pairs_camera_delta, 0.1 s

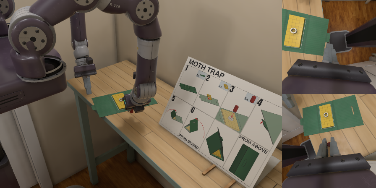R -40 54 1058, -24 32 92, 93 -20 31, 13. L -238 -10 1166, 18 98 6, -93 19 -32, 0. Base. Camera 695, -1 -83 -55

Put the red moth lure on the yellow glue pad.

R: position x=-24 y=-30 z=+42 rotation rx=+0.5 ry=+0.1 rz=+0.0 grip=-4 | L: position x=+0 y=+0 z=+0 | base forward=+0 left=+0 turn_left=+0.0
